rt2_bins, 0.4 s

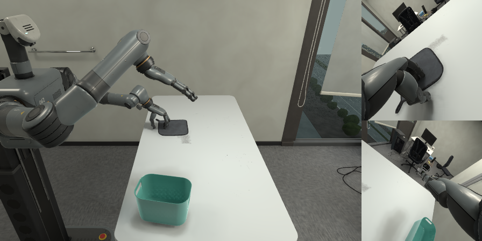R 594 -93 349, 0 0 -100, 100 0 0, 28, tips 58 103 74, 33 143 97, 6 153 101, -22 144 97. L 523 305 18, -2 -2 -100, -99 -10 2, 43, tips 17 -17 123, 26 -76 125, 6 -77 125, -15 -77 121. Camera 658 -917 711, -1 88 -47, 100 1 -1

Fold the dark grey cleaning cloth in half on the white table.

0 128 128 128 128 128 128 180 128 128 128 128 128 128 128 128 128 128 128 128 112 117 129 129 118 142 143 128 128 128 128 128 128 128 128 128 128 128 128
